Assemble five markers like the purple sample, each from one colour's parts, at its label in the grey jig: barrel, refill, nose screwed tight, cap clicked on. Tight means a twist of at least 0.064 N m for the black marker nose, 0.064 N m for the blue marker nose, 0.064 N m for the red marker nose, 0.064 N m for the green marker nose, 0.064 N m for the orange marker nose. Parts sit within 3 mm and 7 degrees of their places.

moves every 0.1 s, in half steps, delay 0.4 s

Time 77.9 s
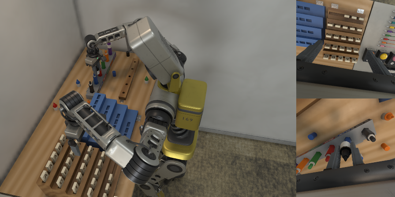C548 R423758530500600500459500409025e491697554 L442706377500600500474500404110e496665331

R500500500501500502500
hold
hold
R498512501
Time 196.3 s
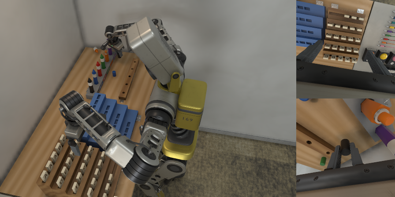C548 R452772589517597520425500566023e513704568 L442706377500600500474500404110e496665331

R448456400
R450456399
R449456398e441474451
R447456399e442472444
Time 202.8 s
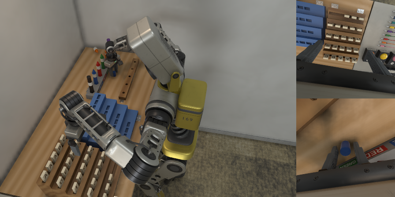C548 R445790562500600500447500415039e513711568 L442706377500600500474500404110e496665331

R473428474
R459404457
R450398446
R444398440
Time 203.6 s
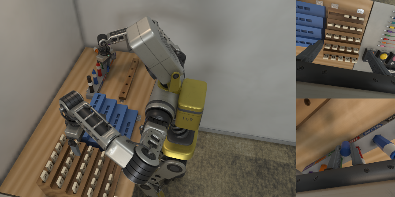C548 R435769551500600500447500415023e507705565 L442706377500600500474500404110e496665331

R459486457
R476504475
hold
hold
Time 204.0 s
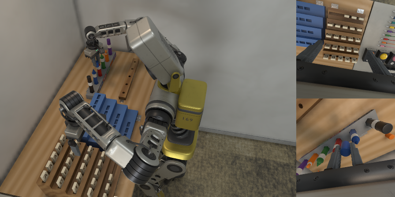C548 R423749539500600500447500415023e495696557 L442706377500600500474500404110e496665331

hold
R501518502
R502534503
R503540505
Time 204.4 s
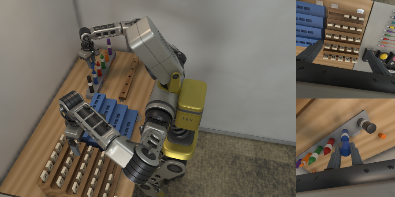C548 R419749534500600500447500415023e489695552 L442706377500600500474500404110e496665331

R501538502
R500544500
R500544500
R501536502
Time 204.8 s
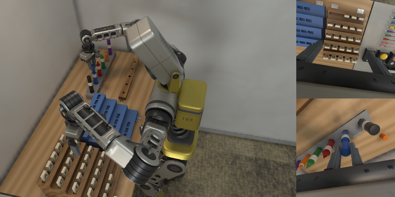C548 R419754535500600500447500415023e489697553 L442706377500600500474500404110e496665331

R501530502
R501504502
R501478502
R501472502
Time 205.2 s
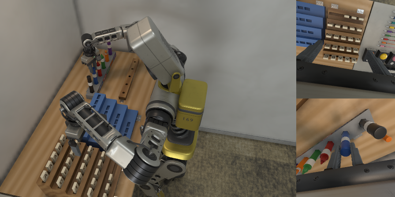C548 R419759535499600500447500415023e489700553 L443706377500600500474500404110e496665331

hold
hold
hold
hold
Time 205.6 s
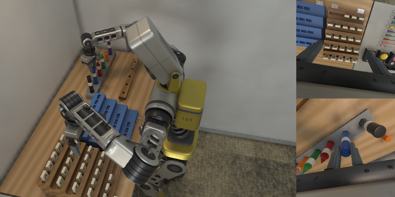C548 R419757535500600500447500415023e489699553 L442706377500600500474500404110e496665331

R502510499
R502520499
R500520500
R500514500500500500521
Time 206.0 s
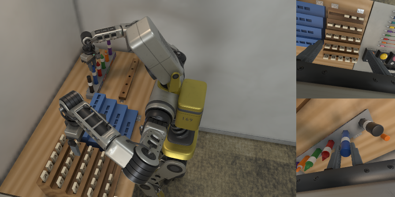C548 R419756535500600500447499415023e489699553 L442706377500600500474500404110e496665331

hold
hold
hold
R500496500
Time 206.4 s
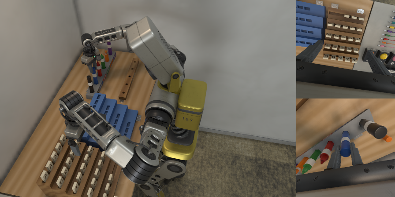C548 R419759535500600500447500415023e489700554 L442706377500600500474500404110e496665331

R502470499499504498500
R506446494499508498504
R516452479499520498500
R529474462498532497500e512478505
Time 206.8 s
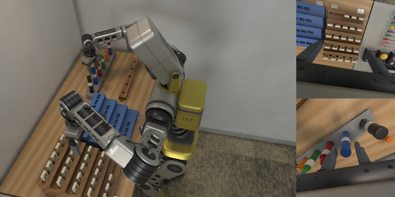C548 R419759535500600500447500415044e489700554 L442706377500600500474500404110e496665331

R542506445497546495500
R551530433495556496500
R557554427494562497500
R559566426494564497500
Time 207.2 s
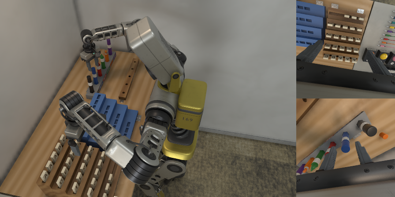C548 R421751533500600499441500419048e490697554 L442706377500600500474500404110e496665331

R559572426493566495500
R558572424491566496500
R555570428492566498500e503516505
R553566432493562500500
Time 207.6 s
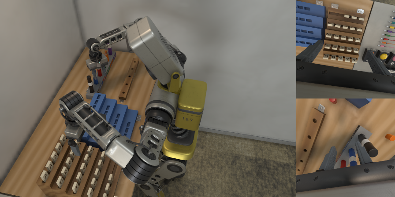C548 R431757519502600496415499448048e493697556 L442706377500600500474500404110e496665331

R544554441494548501500
R536542455496532500500
R520522474497518499500
hold
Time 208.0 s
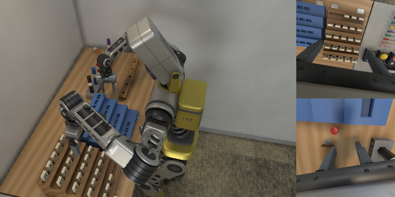C548 R445774501500599489400500499048e494701558 L442706377500600500474500404110e496665331

hold
hold
hold
R498524501
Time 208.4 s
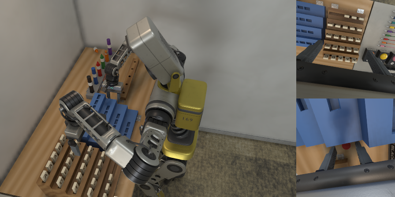C548 R452781493497599486402500520048e493705557 L442706377500600500474500404110e496665331

R497546502
R498546501
R497530499500500500460
R500514500500500500460
R500504500500500500470
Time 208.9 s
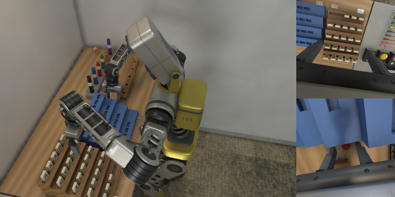C548 R451783493497599486402500520048e492706557 L442706377500600500474500404110e496665331

hold
R501498502
R499470503
R496438509
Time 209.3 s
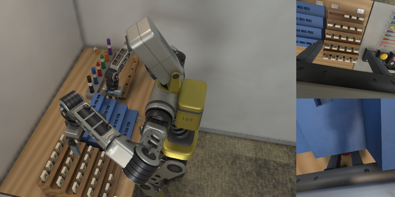C548 R451790493497599486402500520023e491709556 L442706377500600500474500404110e496665331

R484428535
R470434564
R459436584500500500500
R455434594e533474517
R455432598e525474511
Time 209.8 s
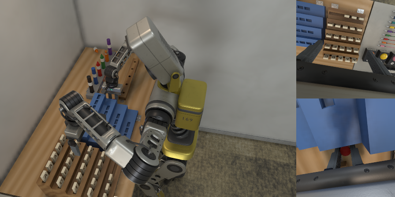C548 R450783494497599486402500520023e493706557 L442706377500600500474500404110e496665331

R454432599e517476506
R453432597e507480500
R453434597
R452446600
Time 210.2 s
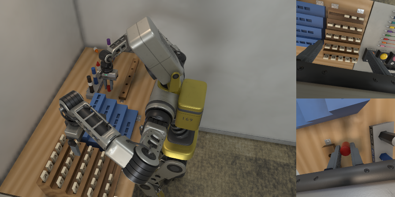C548 R443769511497599486402500520023e500701562 L442706377500600500474500404110e496665331

R453462602
R459482589
R467496570
R481500539
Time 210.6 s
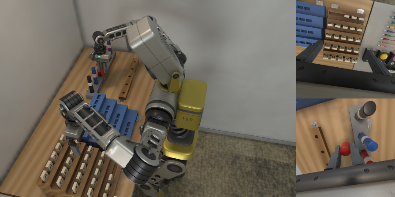C548 R433754532497599486402500520023e503697562 L442706377500600500474500404110e496665331

R494502513
hold
hold
hold
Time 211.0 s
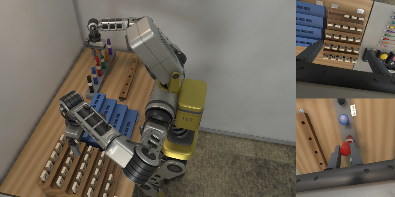C548 R424749551497599486402500520023e497697559 L442706377500600500474500404110e496665331

hold
R497516499
R497534499
R498540501
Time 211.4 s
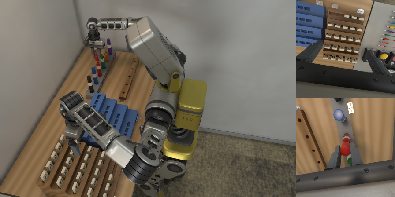C548 R423749553497599486402500520023e497697559 L442706377500600500474500404110e496665331

R500538500
R500542500
R502544499
R501534502
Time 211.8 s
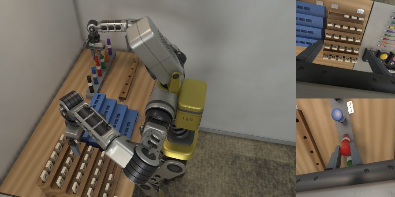C548 R423752553497599486402500520023e496698559 L442706377500600500474500404110e496665331

R501530502
R499504503
R501478502
R500474500
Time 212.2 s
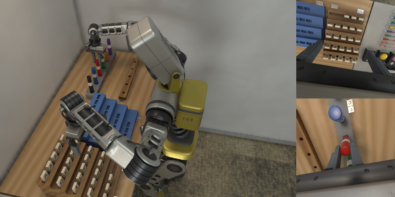C548 R423758553496599486402499520023e496701559 L443706377500600500474500404110e496665331

hold
R500496500
hold
hold
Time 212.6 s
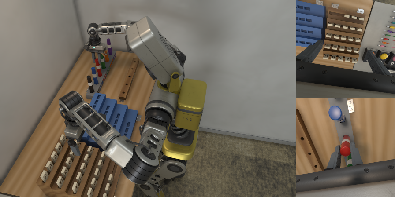C548 R423756553497599486402500520023e497701559 L442706377500600500474500404110e496665331

R500508500
R500518500
R500520500
R500512500500500500521
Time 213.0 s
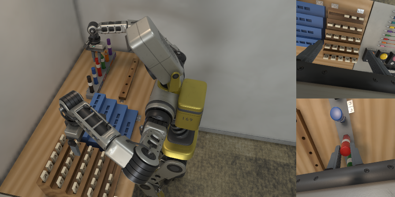C548 R423755553497599486402500520023e497700559 L442706377500600500474500404110e496665331

hold
hold
hold
R501496502
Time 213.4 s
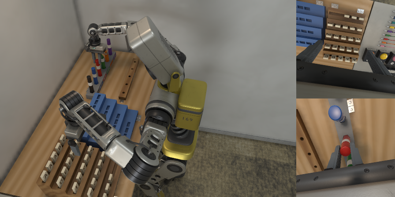C548 R423758553497599486402500520023e496701559 L442706377500600500474500404110e496665331

R504472502500502500500
R507450505503508501504
R525454511506518499500e525472511
R546476524508526498500e545476522
R572504539509538495500e569494534
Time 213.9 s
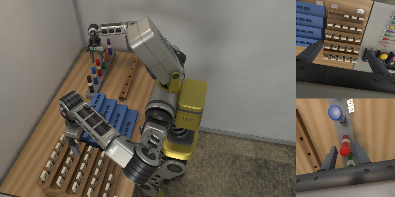C548 R423758553497599486402500520044e497701559 L442706377500600500474500404110e496665331

R591526549512548493500
R599540551514552492500
R599544551511552491500
R598546552510552489500
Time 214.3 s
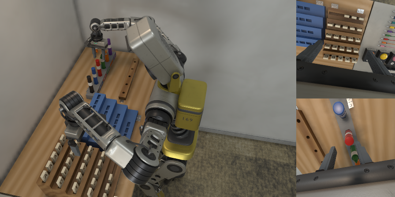C548 R428750556496599491405500532048e502696562 L442706377500600500474500404110e496665331

R598548552512552488500
R597546550509552488500
R598546552508552486500
R598546552507552484500
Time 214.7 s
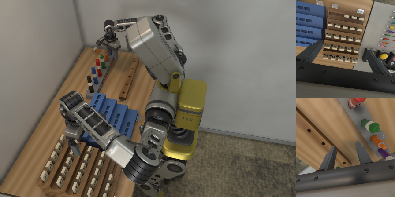C548 R449757567500600500423500564048e521699569 L442706377500600500474500404110e496665331

R598546549505552485500
R596544548504552486500
R590542547504548486500
R575536542502536487500
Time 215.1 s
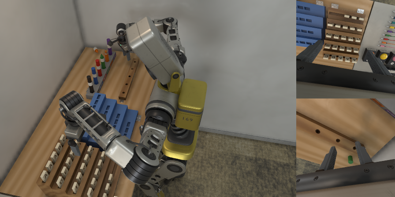C548 R470768578510599505454500589048e536705572 L442706377500600500474500404110e496665331

R558528531499524491500
R532516516501512497500
R510504506502504499500
hold
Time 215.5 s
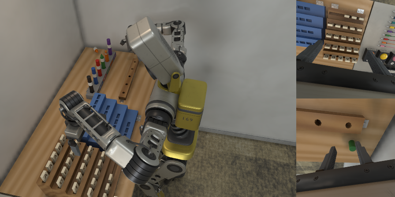C548 R491777588522598502491500600048e547709571 L442706377500600500474500404110e496665331

hold
hold
hold
R500524500
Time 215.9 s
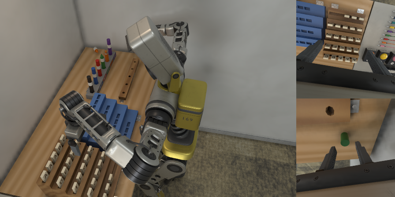C548 R499781593526597500503500600048e551711571 L442706377500600500474500404110e496665331

R502544499
R502544499
R500530500500500500460
R500516500500500500460
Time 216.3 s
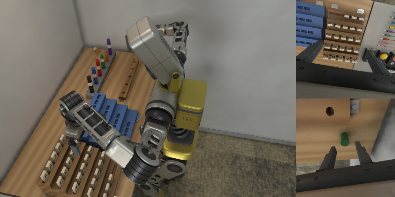C548 R499781593526597500503499600048e551711571 L442706377500600500474500404110e496665331

R500504500500500500473
hold
hold
R500498500
